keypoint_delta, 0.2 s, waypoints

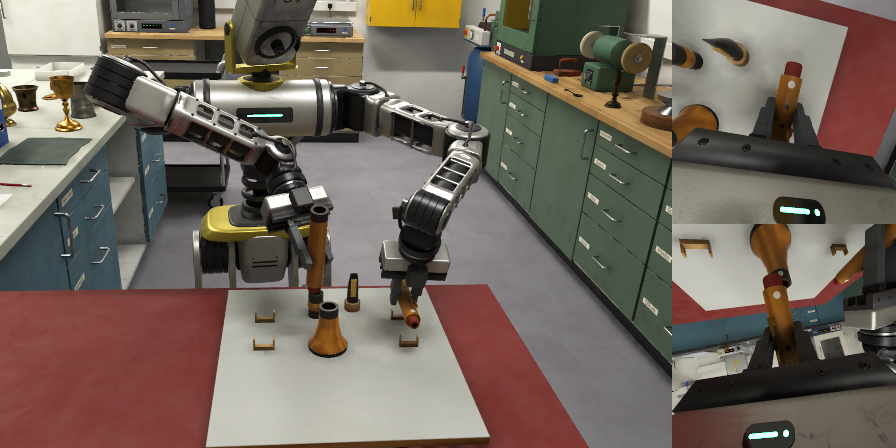R -18 468 949, 39 61 -69, 89 -5 45, 28. L 139 571 1006, -8 94 34, 100 6 8, 25. Camera 643, 1 39 92, 100 -3 0

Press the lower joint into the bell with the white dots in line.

R516516495537458490488462466 L500501500476498499525501503
